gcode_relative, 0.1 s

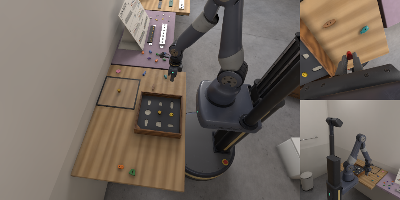R 322 -112 85, -1 -1 -100, -17 -99 1, 18. Base. Camera 382 596 871, 6 -56 -83, -99 -12 1

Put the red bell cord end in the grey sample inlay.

G91 G1 X5.4 Y16.0 Z0.1 A-0.4 B0.1 C-7.8 S12.0
